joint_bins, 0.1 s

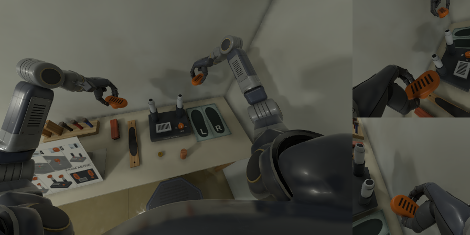R joints 40 67 -49 64 66 -79 -27, 632 -270 303, -1 0 -100, 81 59 0, 41, tips 16 17 124, 25 74 125, 7 73 126, -10 43 56, -22 42 51. L joints 49 67 -58 97 66 -85 2, 533 193 343, -1 -1 -100, -84 54 0, 36, tips 15 -20 124, 24 -72 126, 6 -71 125, -10 -43 56, -22 -42 51. Torso joints 634. Base. Camera 104 -16 743, 54 -13 -83, -23 -97 0

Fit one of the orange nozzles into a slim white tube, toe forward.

128 128 128 128 128 128 128 71 128 128 128 128 128 128 128 128 128 128 128 128 128 128 128 121 132 131 120 137 127 115 57 128 128 128 128 128 128 128 128 128 128 128 128 128 128 128 128 128 128 128
